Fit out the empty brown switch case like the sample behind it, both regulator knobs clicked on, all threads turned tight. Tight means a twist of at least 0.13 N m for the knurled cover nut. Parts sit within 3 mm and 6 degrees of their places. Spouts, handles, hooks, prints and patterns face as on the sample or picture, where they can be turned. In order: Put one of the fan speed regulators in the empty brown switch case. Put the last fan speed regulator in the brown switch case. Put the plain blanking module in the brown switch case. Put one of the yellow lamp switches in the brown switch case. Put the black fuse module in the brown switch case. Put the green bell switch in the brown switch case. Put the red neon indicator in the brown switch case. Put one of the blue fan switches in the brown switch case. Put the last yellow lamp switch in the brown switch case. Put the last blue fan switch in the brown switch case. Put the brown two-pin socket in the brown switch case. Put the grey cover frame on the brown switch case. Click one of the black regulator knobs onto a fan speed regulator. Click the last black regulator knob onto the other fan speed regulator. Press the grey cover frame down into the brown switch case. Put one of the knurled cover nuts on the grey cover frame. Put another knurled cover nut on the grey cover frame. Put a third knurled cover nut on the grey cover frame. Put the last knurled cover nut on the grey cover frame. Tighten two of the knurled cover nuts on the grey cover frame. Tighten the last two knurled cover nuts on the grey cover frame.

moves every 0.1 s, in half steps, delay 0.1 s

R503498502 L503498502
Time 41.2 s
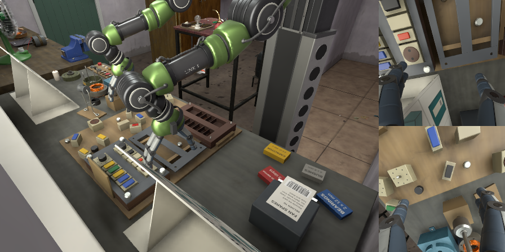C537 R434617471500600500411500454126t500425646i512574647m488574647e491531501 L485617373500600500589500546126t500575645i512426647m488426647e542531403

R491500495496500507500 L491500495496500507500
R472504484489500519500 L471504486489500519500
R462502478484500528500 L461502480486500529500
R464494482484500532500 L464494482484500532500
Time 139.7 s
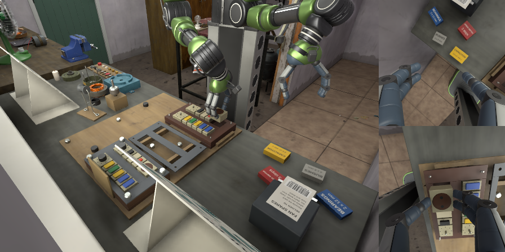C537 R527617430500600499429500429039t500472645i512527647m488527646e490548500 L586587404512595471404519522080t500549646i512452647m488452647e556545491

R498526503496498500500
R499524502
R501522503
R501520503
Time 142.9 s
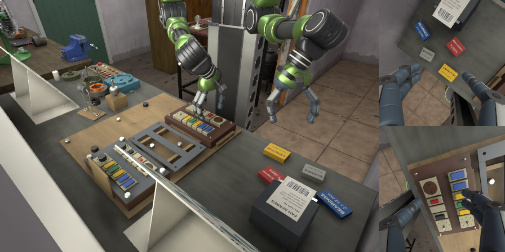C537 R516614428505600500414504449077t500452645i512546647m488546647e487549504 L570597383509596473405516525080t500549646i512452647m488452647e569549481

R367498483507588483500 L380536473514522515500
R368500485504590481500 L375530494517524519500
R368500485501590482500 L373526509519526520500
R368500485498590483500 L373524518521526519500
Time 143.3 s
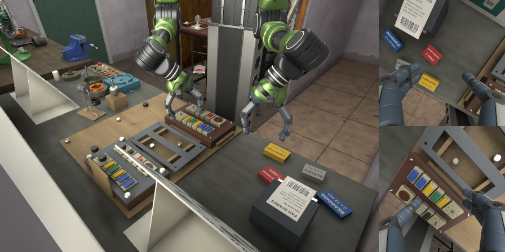C537 R493614425516599499401516500079t500451645i512547647m488548647e481550509 L549603378498598481408505538080t500549646i512452647m488452647e573551469

R368500485496588482500 L373524522522528517500
R371502485494586483500 L372522524524528518500
R379506487493582484500 L372522524524528518500
R411516491493562492500 L372522524525528516500
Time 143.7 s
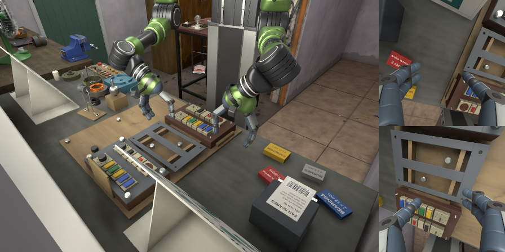C537 R471614422523596487417527548079t500451645i512547647m488548647e479551515 L526608382487599496415491552080t500549646i512452647m488452647e573551460

R446524495496540495500 L373522525523528515500
R478522499 L376522524524526514500
L383526524523524513500
L414530518517518510500
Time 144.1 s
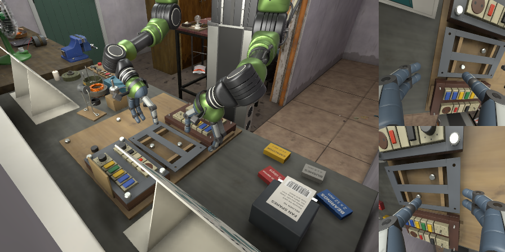C537 R461617420523595479431531566079t500451645i512547647m488548647e478551517 L504612386480597513426476562080t500549646i512452647m488452647e567550447

L447532512512512507500
L478524506
hold
hold
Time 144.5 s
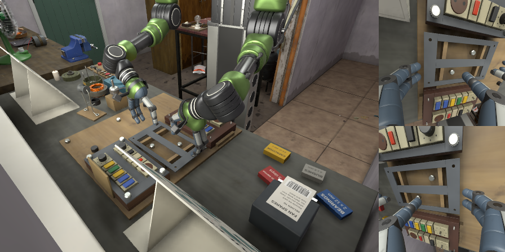C537 R461618420523595479431531566079t500451645i512547647m488548647e479551517 L495617388478595522431469565080t500549646i512452647m488452647e560548438

hold
hold
hold
hold
hold
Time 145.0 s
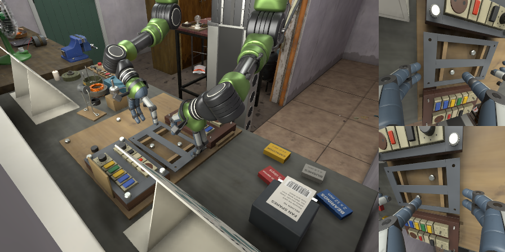C537 R461618420523595479431531566079t500451645i512547647m488548647e479551517 L495617388477595522431469565080t500549646i512452647m488452647e560548438

hold
L502498501
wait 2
R499512502 L500512500
R500524500 L499524502
R500536500 L499538502
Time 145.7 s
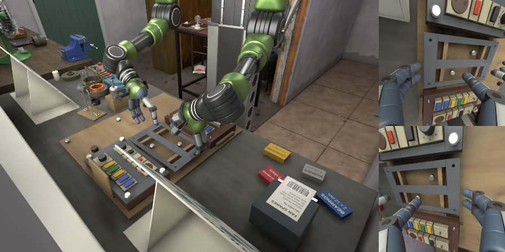C537 R461619421523595479431531566079t500451645i512547647m488548647e479551517 L495618388477595522431469565080t500549646i512452647m488452647e560548438

R502542501 L501542503
R502538501 L502540501
R502530501 L501532503
R504518497 L497518505
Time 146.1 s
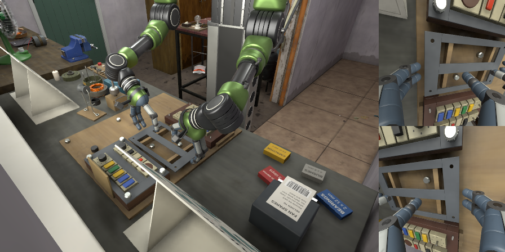C537 R461626420523595479431531566079t500451645i512547647m488548647e477551515 L495626388477595522431469565080t500549646i512452647m488452647e559547435

R508508493 L492508509
R511502492 L491500511
R511500492 L491498511
L495498509
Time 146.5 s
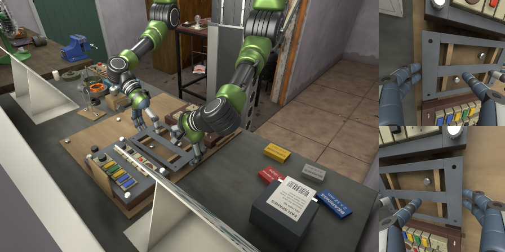C537 R462627419523595479431531566079t500451645i512548647m488548647e477551514 L493627389477595522431469565080t500549646i512452647m488452647e558547435

R505498498
Li500502500m500502500
Lm500503500
Rm500498500 Li500503500
Ri500497500m500497500 Lm500504500
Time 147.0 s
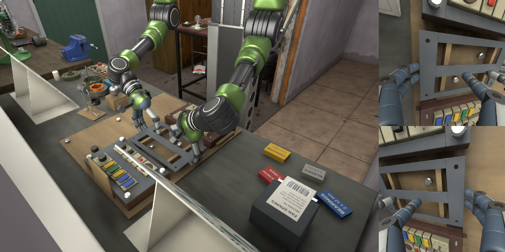C537 R463627418522595479431531566082t500451645i512550646m488550646e477551514 L493627390478595521431469566081t500549646i512450647m488450647e558547436

R502492501 L498492503500500500500i500504500
R502478501i500496500m500496500 L498478503m500504500
R502462501 L500462504i500504500
R502446501 L500446504i500505500m500505500
R508442509i500495500m500495500 L508442511
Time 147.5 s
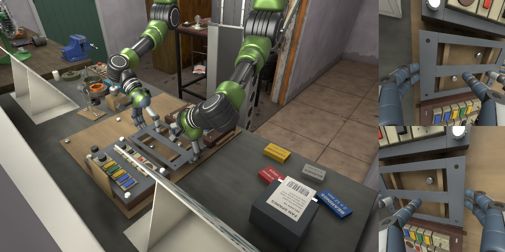C537 R463625418522595479431531566082t500451645i512550646m488550646e478551515 L493624390478595521431469566081t500549646i512450646m488450646e559547437

R522450522498502499500 L519452522m500505500
R535466536 L532468537i500505500m500505500
R546484544i500495500m500495500 L542484547500502500500m500505500
R549492548i500494501m500494501 L547492552i500505500m500506500
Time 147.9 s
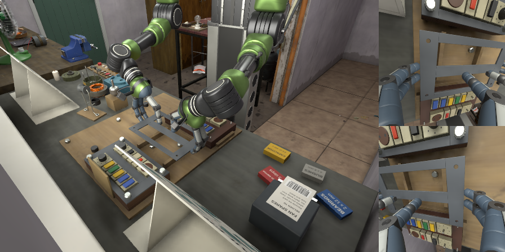C537 R465617421522595479432531566081t500451645i512549646m488549646e481551520 L495616392478595521431469566080t500549646i512451646m488451646e562549442

R552498550 L547498552
R550498549 L547500552502502501500
R550500549500502500500 L546500553
R552500550i500494500m500494500 L546500553i500506501
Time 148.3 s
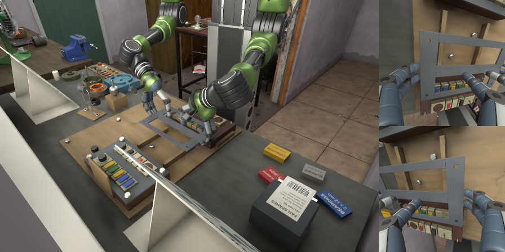C537 R474616430522595479432531566081t500451645i512549647m488549647e485551530 L504616400478595521432470566080t500549646i512451646m488451646e568551452

R552500550 L547500554
R552498550 L547500554m500506501
R552498550498502499500i500493500 L547500554500502500500i500506500m500507501
R552498550 L547502552
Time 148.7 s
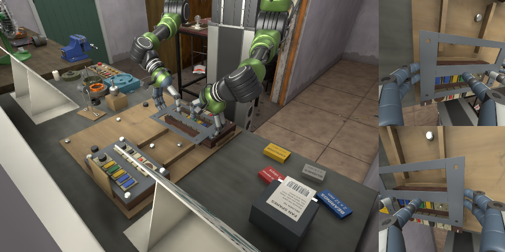C537 R482616438521595479432530567081t500451645i512549647m488549647e489550540 L512616409478595521432469567080t500549646i512451647m488451646e573551461

R552500550m500493500 L548502553
R548500545 L543502550i500507500
R541498537 L535500543502502501500
R529498526 L525500533
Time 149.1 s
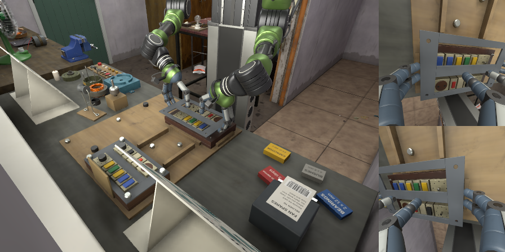C537 R490616447521595478433530568080t500451645i512549647m488549647e491547551 L520616417478595521432470567080t500549646i512452647m488451647e577551471

Lm500508500
hold
hold
hold
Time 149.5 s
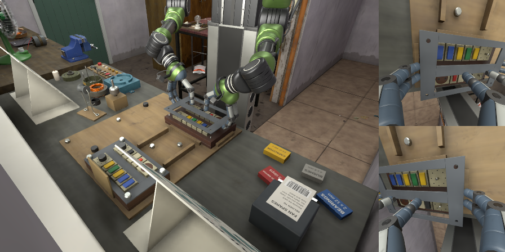C537 R494616450521595478433530568080t500451645i512549647m488549647e491546555 L523616420478595521433469568080t500549646i512452647m488451647e578550475

R502506497i500492499 L499510502503500499500
R503514495501500498500m500493499 L499520502
R503520495 L499526502
R503522495i500493500 L499526502i500507500
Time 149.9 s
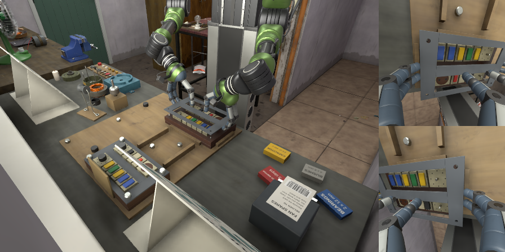C537 R494618450521595479433530568080t500451645i512548646m488548647e491546554 L523617420479595522433469567080t500549646i512452647m488451647e578550474

R502522497m500493500 L498524503502500501500m500509500
R504522497 L500522504
R503520499 L500522504m500509499
R504518497 L500518504
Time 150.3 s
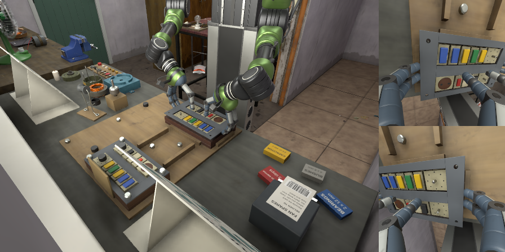C537 R494622450522595480433530568080t500451645i512548646m488548646e490547553 L523622420479595523433469567080t500549646i512452647m488451647e577550472

Ri500493501m500493501 L498512503
L500506504i500507500
Ri500492501
Rm500492501 Lm500508500
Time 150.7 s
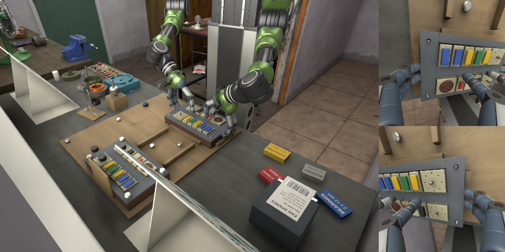C537 R494624450521596480433530568081t500451645i512549646m488549646e490547552 L523624420479595523433469567079t500549646i512452647m488452646e577551472

hold
hold
R498500503m500491500 L503500499m500507501
R494496506i500491500 L507498495
R493480505 L507482495
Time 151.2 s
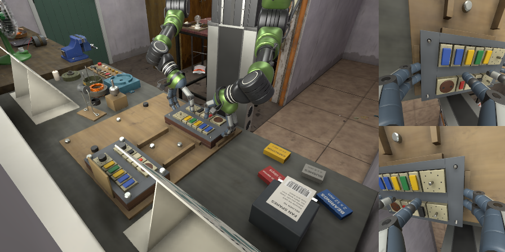C537 R493624450521596480433530568079t500451645i512547647m488547647e490547552 L523624420479595523433469567078t500549646i512454646m488454646e577551472

R488460498500502500500t500505500i500497500m500497500 L507462495t500496500i500503500m500504500
R462452478503508502500t500512500i500502500m500502500 L521440482500496500500t500488500i500499500m500499500
R431456459504512505500t500512500i500504500m500503500 L543432465500492500500i500498500
R404472442508518507500t500512500 L568444444495484502500t500488500m500497500
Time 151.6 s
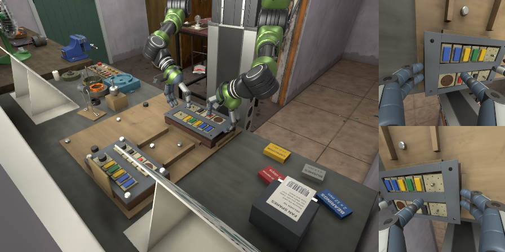C537 R489618448521596480434529570069t500458645i512544647m488544647e491547552 L526617417478595522432469566069t500542646i512456647m488456647e577551473

R390486434508520509500t500512500m500502500 L583464430488476500500t500488500
R386494429510520510500t500512500 L591480420484468500500t500488500
R383496430510520510500t500502500i500499500m500499500 L594486415480466498500t500488500
R385498431511520509500t500502499i500494500m500494500 L589488408481468496500t500487500
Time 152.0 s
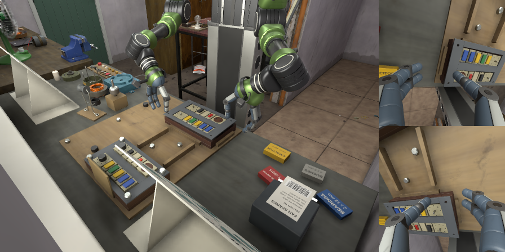C537 R470616437514597483442522578058t500472645i512547647m488546647e490550539 L539611405475596513423472558057t500528646i512455647m488454647e574551473

R384498432511522509500t500503500i500497500m500497500 L585488403484472496500t500487500
R387498432511522509500i500490500m500490500 L583490402486476497500t500493500i500501500m500501500
R387498432511522509500i500488500m500488500 L578490406489478496500t500497498i500506500m500506500
R385498431511520509500t500503500i500488500m500488500 L565492426490484497500t500496500i500503500m500503500
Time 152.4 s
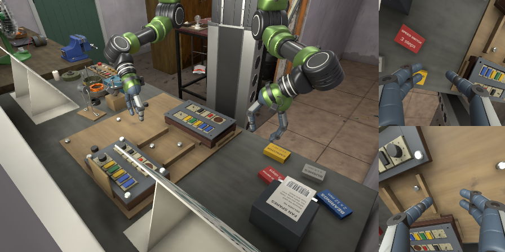C537 R450616425508599488451514586049t500474645i512541647m488540647e482551523 L554609388475597500414478546044t500516646i512455647m488454647e572551466

R385498431509520508500i500488500m500488500 L546494450493488496500t500496500i500511500m500510500
R384496432510520506500i500488500m500488500 L527496476i500512500m500512500
R388498434510520506500t500504499i500498499m500497499 Li500512500m500512500
R393510437510520506500t500501500i500497500m500497500 Li500512500m500512500
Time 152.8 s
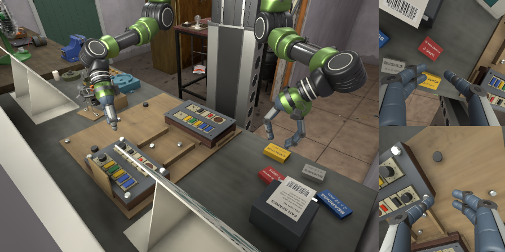C537 R430616413503600494462507592032t500477645i512526647m488526647e471549506 L562608379476597495411480541029t500512646i512466647m488465647e573551459

R405526444510518506500t500501500i500498500m500498500 Li500512500m500512500
R436538464t500504499i500494499m500494499 Li500512500m500513500
R467540481503506504500t500499500i500499500m500499500 Li500512500m500513500
R490530497t500503499i500497499m500497499 Li500512500m500513500
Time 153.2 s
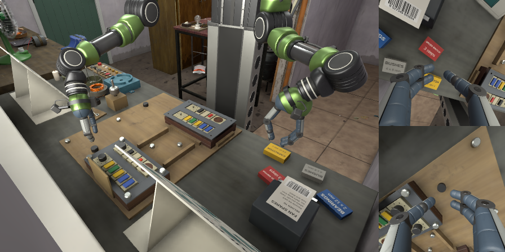C537 R415621404501600500470500595026t500480645i512523646m488522646e458541490 L562608379477597495411481541016t500512645i512479647m488479647e573551459

Rt500497501i500499500m500500501 Lt500496499i500502499m500502499
Lt500499500i500503500m500503500
Lt500498499i500502499m500502499
R502498501500500500500 Lt500496498i500506499m500507499
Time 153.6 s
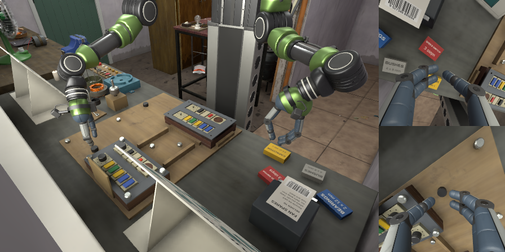C537 R414624404500600500471500596028t500478645i512522646m488522647e457540488 L562608379477597495411481541007t500510645i512485647m488486647e573551459

Lt500501500i500501500m500501500
Lt500498499i500502499m500502499
R499506502 Lt500503502i500501501m500500501
R499516502 Lt500503501
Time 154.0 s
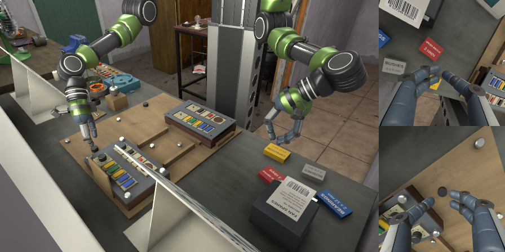C537 R414624404500600500471500596028t500477645i512522646m488522647e457540488 L562608379477597495411481541002t500508644i512489646m488489646e573551459

R499528502 Lt500503501
R502538501
R500540500
R500536500
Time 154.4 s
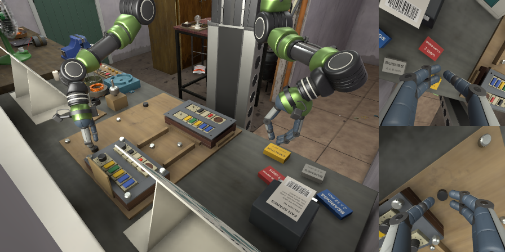C537 R414629404500600500471500596028t500477645i512522646m488522647e455538486 L562608379477597495411481541005t500511645i512490647m488489647e573551459

R500526500t500505500i500496500m500494499
R501514503
R503506504t500505500m500494500
Rt500505500i500496501m500495500
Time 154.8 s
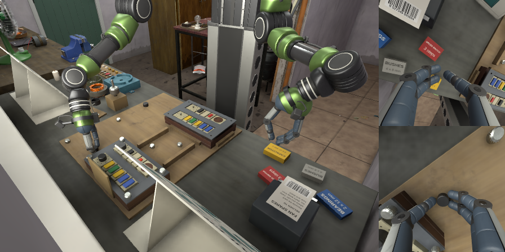C537 R414634403500600500471500596021t500481645i512519646m488518646e453536482 L562608379477597495411481541005t500511645i512490647m488490647e573551459

R501500503t500501500i500496501m500498500
Rm500500499
Rt500501500i500499500m500498500
Rt500506498i500497498m500495498
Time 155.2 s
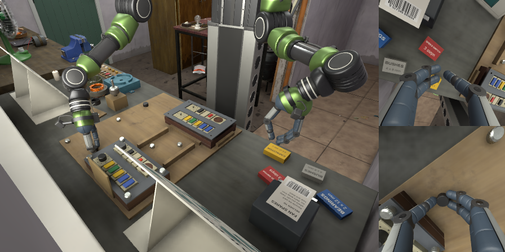C537 R414634403500600500471500596018t500482646i512517647m488517647e453535482 L562608379477597495411481541005t500511645i512490647m488490647e573551459

R502496501t500510497i500494498m500492498
R501480503t500513495i500492497m500490497
R503458504t500511496
R508426507i500492497
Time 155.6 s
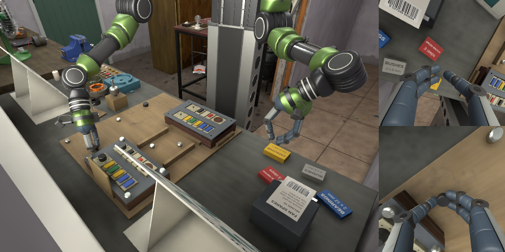C537 R414632403500600500471500596015t500485645i512516646m488516647e453536483 L562608379477597495411481541005t500511645i512490647m488490647e573551459

R524406514m500490496
R555416529
R586444544
R607474554
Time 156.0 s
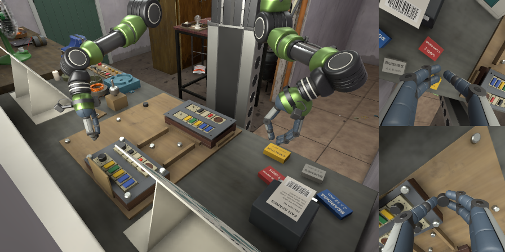C537 R420618406500600499471501596014t500485645i512516646m488516647e460542491 L562608379477597495411481541005t500511645i512490647m488490647e573551459

R616490559
R620498561
R620500561
R618500560
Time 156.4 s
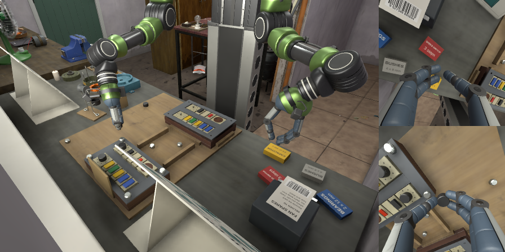C537 R439616415500600500471500596014t500485645i512516646m488516647e473549507 L562608379477597495411481541005t500511645i512490647m488490647e573551459

R617500557
R617500557
R618500560
R618498560
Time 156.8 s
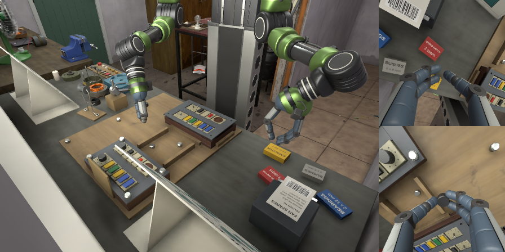C537 R460616425500600500471500596014t500485645i512516646m488516647e482551522 L562608379477597495411481541005t500511645i512490647m488490647e573551459

R618498560
R614500558
R609500555
R587500545
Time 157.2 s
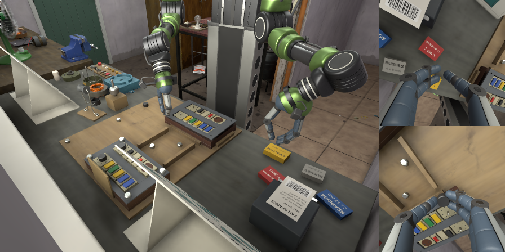C537 R480616434499600500471500596014t500485645i512516646m488516647e484551536 L562608379477597495411481541005t500511645i512490647m488490647e573551459

R562498533
R535500520
hold
hold
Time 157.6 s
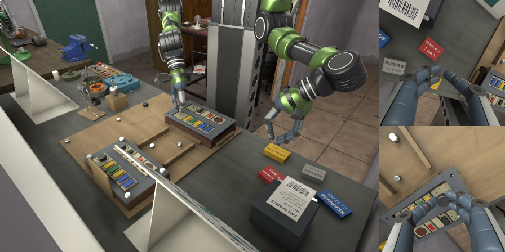C537 R491616440500600500471500596014t500485645i512516646m488516647e482550542 L562608379477597495411481541005t500511645i512490647m488490647e573551459

hold
R499508502
R498518503
R500522504
R500522504
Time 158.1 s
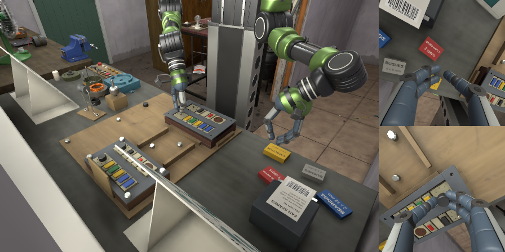C537 R491618440500600500471500596014t500485645i512516646m488516647e482550542 L562608379477597495411481541005t500511645i512490647m488490647e573551459

R501520503
R499518502
hold
hold
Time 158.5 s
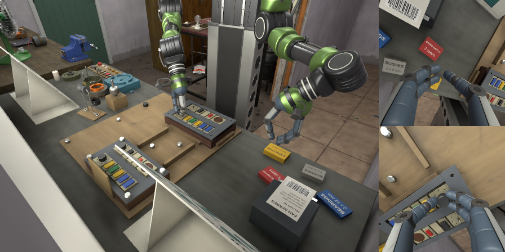C537 R491622440500600500471500596014t500485645i512516646m488516647e482550542 L562608379477597495411481541005t500511645i512490647m488490647e573551459

R501502503
hold
hold
R501504503t500505498i500496499m500495499
Rt500499500i500499500m500500501
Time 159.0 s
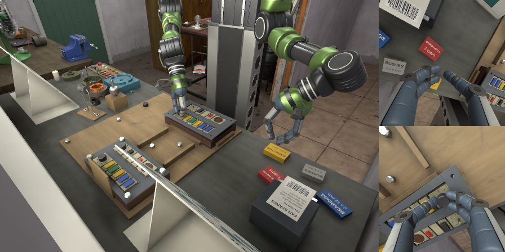C537 R491622440500600500471500596014t500485645i512516646m488516646e482550542 L562608379477597495411481541005t500511645i512490647m488490647e573551459

Rt500499500i500502500m500502500
R501500503t500498500i500503500m500503500
R501492503t500498500i500504500m500504500
R501480503
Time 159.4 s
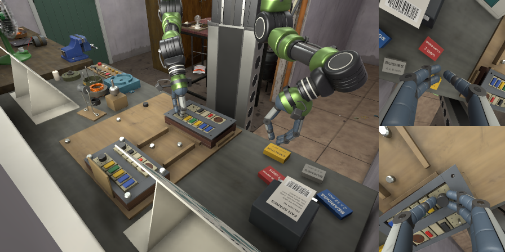C537 R491622440500600500471500596019t500482645i512518646m488517646e482550542 L562608379477597495411481541005t500511645i512490647m488490647e573551459

R501474503t500498500
R501474503t500504500i500496500m500497500
R502480501t500505500i500495500
R502486501
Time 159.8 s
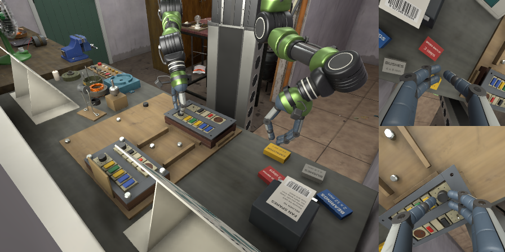C537 R491618440500600500471500596020t500482645i512518647m488519646e482550542 L562608379477597495411481541005t500511645i512490647m488490647e573551459

Rt500505500i500495500m500496500
R499500502t500505500i500495500m500496501
R499504502t500505500i500495500
R501508503t500505500i500495500m500496500
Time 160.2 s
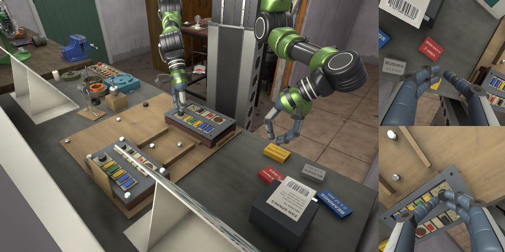C537 R491617440500600500471500596009t500488645i512513647m488514647e482550542 L562608379477597495411481541005t500511645i512490647m488490647e573551459

R501510503t500505500i500495500m500494500
R501514503t500505500i500495500m500494500
R501518503i500495500m500495500
R501524503t500500499m500494500
